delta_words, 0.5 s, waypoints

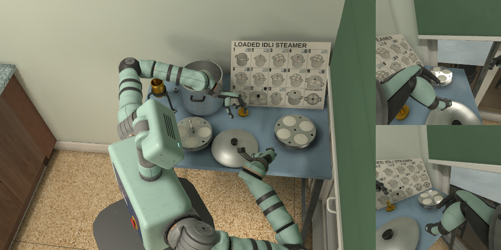R 129 1233 818, -22 70 68, 95 -1 32, 28, tips 12 11 104, 12 67 105, 5 37 62. L 61 1232 1013, 26 71 -66, -94 1 -35, 28, tips 12 -11 105, 12 -67 106, 5 -36 62. Base. Camera 1412, -9 78 62, 99 12 0

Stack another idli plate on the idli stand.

R left 3 up 1 away 2 tipaway 0 close 1t500501500i500500500m500500500 L left 3 away 2 tipaway 0 open 1t500500500i500500500m500500500 B504495483
